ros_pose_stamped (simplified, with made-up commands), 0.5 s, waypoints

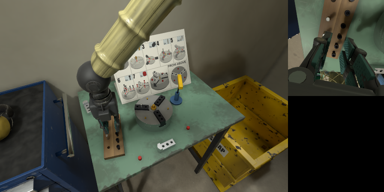R 639 11 110, 1 0 -100, -33 -94 0, 28. Camera 297 52 582, 61 -34 -71, -52 -85 -4
pose: {position: {x: 0.6392, y: 0.0106, z: 0.1101}, orientation: {x: 0.986, y: -0.169, z: 0.004, w: 0.001}}
gripper: {position: 0.0276}

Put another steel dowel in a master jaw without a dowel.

pose: {position: {x: 0.6338, y: 0.0444, z: 0.0761}, orientation: {x: 0.986, y: -0.165, z: 0.004, w: -0.005}}
